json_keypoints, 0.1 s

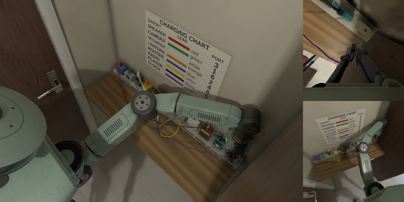R 727 -368 124, -3 -5 -100, 60 -80 2, 9. Base. Camera 232 -410 960, 43 44 -79, 73 -69 1
{"arm": {"points": [730.4, -362.0, 243.9, 718.1, -356.6, 123.7, 735.4, -379.6, 124.4]}, "base": [0.0, 0.0, 0.000]}

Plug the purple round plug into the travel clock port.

{"arm": {"points": [744.9, -353.6, 256.7, 729.8, -365.1, 137.8, 746.6, -376.0, 138.4]}}
